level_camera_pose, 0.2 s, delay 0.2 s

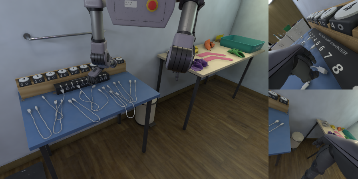R 306 490 972, 0 100 0, 12 0 99, 96, tips 15 -12 123, 26 105 124, 5 106 125, -16 106 122, -40 102 103. L -300 651 1103, -3 100 -2, 81 3 58, 25, tips 15 -27 124, 22 -67 125, 5 -66 125, -11 -40 65, -27 -37 59. Base. Camera 695, 2 54 84, 100 -4 0
R576622493500600500512500599096t500500500i500500500m500500500r500500500l500500500 L425663526497600498581503558025t500500500i500500500m500500500r500500500l500500500 B500500500

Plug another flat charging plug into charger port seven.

L426663524497600498581503558023t501500500l499500500
